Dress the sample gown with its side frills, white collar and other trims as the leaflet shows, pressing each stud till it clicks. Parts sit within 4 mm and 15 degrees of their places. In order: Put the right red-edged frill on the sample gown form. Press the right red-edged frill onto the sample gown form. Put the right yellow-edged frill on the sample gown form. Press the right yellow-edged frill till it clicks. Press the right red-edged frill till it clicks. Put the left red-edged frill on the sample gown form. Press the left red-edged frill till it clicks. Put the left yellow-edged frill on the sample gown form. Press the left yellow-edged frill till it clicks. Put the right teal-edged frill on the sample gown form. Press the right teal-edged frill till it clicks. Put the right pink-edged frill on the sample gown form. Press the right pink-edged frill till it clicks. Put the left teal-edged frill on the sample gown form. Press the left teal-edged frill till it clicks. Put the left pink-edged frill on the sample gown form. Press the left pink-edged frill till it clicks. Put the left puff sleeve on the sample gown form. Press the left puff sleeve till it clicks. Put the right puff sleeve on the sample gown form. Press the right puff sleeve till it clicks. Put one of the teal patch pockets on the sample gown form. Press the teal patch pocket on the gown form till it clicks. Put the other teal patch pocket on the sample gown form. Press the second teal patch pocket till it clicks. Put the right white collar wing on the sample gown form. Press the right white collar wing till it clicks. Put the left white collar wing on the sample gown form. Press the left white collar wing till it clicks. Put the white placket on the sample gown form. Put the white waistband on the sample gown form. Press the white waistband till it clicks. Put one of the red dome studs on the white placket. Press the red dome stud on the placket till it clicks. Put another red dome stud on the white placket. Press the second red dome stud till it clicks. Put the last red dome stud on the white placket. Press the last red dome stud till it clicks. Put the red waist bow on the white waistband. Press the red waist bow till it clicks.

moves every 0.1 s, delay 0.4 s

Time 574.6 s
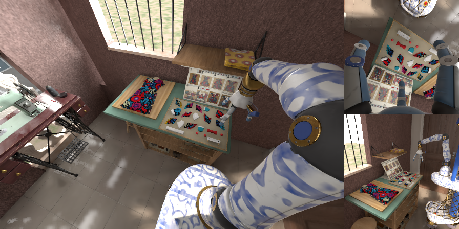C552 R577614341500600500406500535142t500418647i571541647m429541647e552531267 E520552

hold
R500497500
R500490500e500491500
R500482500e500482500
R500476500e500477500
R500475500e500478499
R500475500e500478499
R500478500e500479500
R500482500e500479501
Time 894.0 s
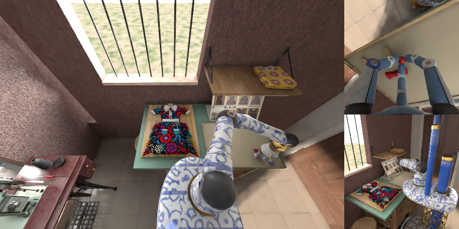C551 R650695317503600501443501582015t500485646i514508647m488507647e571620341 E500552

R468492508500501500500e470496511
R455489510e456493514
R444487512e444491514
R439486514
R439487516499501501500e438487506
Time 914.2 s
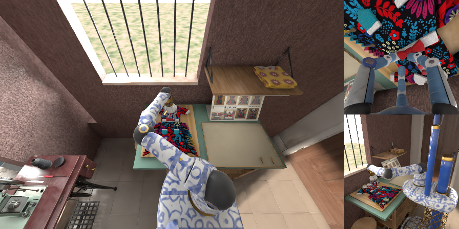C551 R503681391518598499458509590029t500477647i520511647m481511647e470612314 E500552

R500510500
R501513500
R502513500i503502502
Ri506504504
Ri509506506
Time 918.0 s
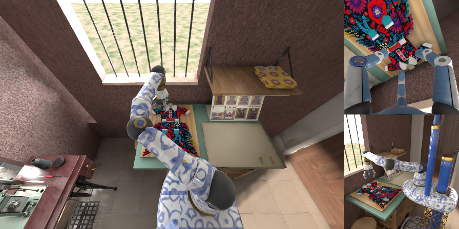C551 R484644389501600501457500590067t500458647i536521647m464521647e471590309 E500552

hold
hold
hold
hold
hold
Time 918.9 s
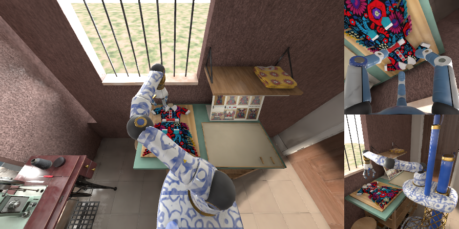C551 R483642389500600500457500590067t500458647i536521647m464521647e471589309 E500552

done
